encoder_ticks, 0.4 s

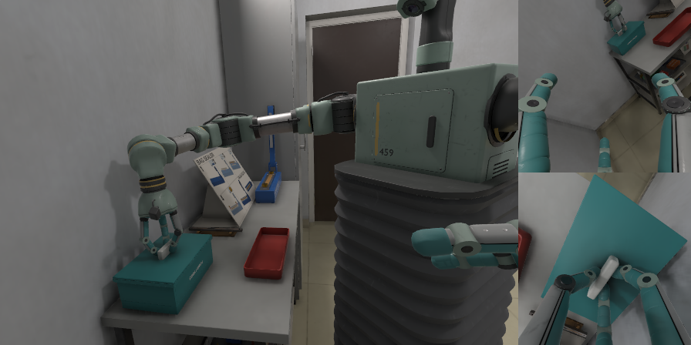R joints 83 43 -89 72 -120 102 -141, 580 -311 956, -3 8 -100, 75 -66 -7, 20, tips 0 -15 149, 17 9 147, -17 9 147. L joints 7 54 15 131 -108 79 -137, 427 251 1112, 53 -73 -43, -83 -55 -10, 142, tips 0 82 147, 71 -41 147, -71 -41 147. Torso joints 424. Base. Camera 656 328 1279, -47 -85 -24, -86 50 -6
2997,2533,1040,2869,678,3206,443,20,0,-15,149,17,9,147,-17,9,147,2128,2668,2217,3538,820,2945,488,142,0,82,147,71,-41,147,-71,-41,147,424,0,0,2048

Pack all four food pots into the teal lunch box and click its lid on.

2982,2528,1040,2858,678,3193,443,5,0,3,141,15,-5,144,-16,-4,144,2133,2668,2211,3535,819,2945,488,142,0,82,147,71,-41,147,-71,-41,147,424,0,0,2048
